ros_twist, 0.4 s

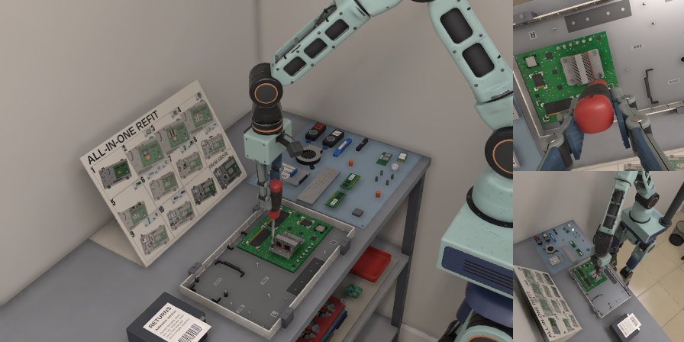R 483 159 185, -1 -2 -100, -2 100 -2, 30. Base. Camera -136 1072 1077, 47 -65 -60, -83 -56 -3

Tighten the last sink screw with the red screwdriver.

twist: {linear: {x: 0.001, y: 0.001, z: 0.000}, angular: {x: -0.01, y: 0.00, z: -1.33}}
gripper: {position: 0.021}
cmd_vel: {linear: {x: 0.000, y: 0.000}, angular: {z: 0.000}}
